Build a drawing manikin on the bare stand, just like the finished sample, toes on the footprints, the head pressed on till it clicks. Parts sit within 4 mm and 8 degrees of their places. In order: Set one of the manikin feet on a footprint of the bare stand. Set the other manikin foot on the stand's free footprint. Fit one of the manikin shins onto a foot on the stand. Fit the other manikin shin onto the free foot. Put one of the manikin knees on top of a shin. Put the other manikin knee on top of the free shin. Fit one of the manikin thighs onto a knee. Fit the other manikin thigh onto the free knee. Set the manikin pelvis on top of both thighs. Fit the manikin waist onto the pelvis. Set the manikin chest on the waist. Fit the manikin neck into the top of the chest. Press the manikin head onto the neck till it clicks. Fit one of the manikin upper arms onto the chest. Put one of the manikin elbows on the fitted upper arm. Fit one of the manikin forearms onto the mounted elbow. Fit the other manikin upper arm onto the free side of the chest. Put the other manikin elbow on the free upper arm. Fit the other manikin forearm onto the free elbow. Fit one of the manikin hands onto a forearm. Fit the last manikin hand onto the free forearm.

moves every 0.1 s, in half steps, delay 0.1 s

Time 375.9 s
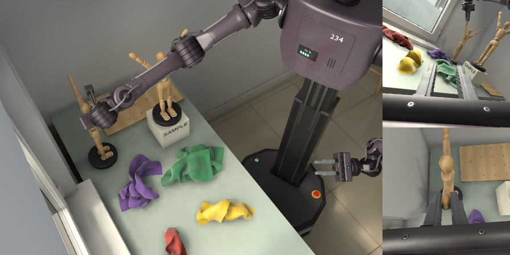C555 R410769451461575554582502557013e494728488 L612825431401488493499457590030e695753436

hold
hold
hold
R504498501500500500510
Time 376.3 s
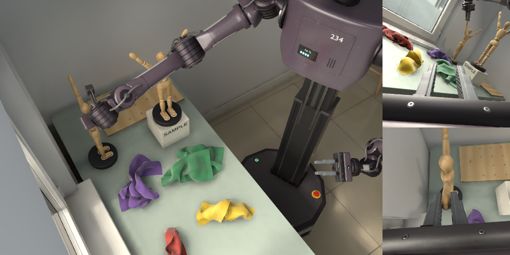C555 R410769451461575554582502557013e494728488 L612825431401488493499457590030e695753436

R504498501500500500508
hold
hold
R504494501
R508480494
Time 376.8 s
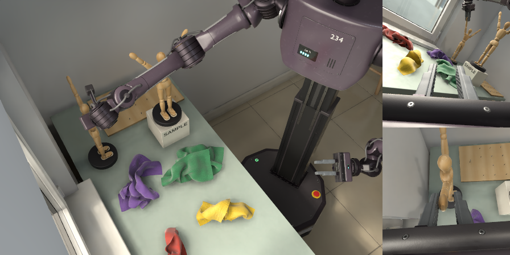C555 R411769451461575554582502557021e494728488 L612825431401488493499457590030e695753436

R513462485
R517444478498498499500
R515430479498496499500
R497424495496488492500
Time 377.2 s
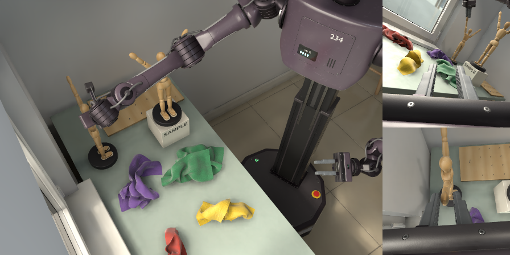C555 R412761448461575553582502557021e494727487 L612825431401488493499457590030e695753436

R479428512492478485500
R473432525489472482500
R477438535491472482540
R481442547491472482540
